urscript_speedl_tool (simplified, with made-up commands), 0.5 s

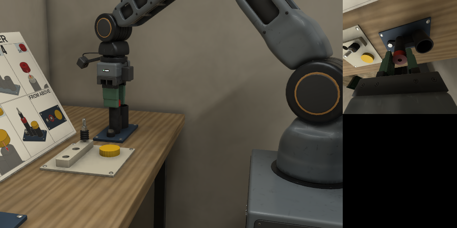R -143 223 966, 0 100 0, 27 0 96, 31. Camera 318, 1 25 97, 100 -3 0

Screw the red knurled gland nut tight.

speedl(in_tool([0.000, 0.000, 0.000, 0.00, 0.00, 0.06]), a=5)
rq_move(131)
